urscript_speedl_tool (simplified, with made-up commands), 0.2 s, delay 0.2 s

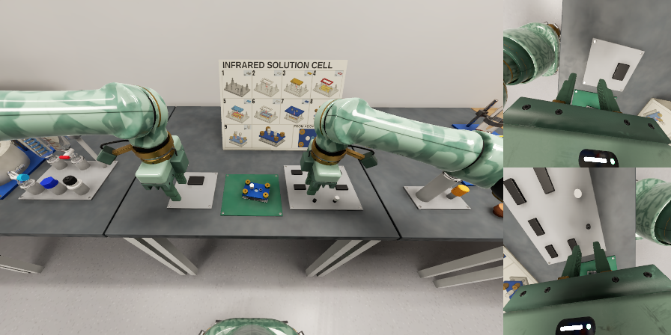R 161 392 276, -1 100 2, -7 2 -100, 24. L -179 356 245, 1 100 0, 2 0 100, 40. Base. Head 1 49. Camera 462, 0 75 66, 100 0 0

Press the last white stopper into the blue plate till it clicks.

right: speedl(in_tool([0.126, 0.011, 0.022, 0.02, 0.01, -0.05]), a=5)
right: rq_move(200)
left: speedl(in_tool([0.000, 0.000, 0.000, 0.00, 0.00, 0.00]), a=5)
left: rq_move(162)
set_base([0.000, 0.000, 0.00])
set_head([0.00, 0.00])
